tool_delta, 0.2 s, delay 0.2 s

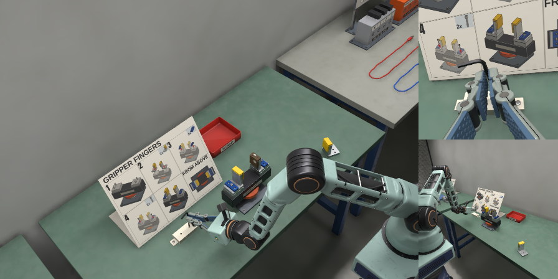R -141 1334 867, -75 41 52, 57 -1 82, 5. Base. Camera 1426, -4 73 68, 100 6 0

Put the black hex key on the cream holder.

R498501505499503500495
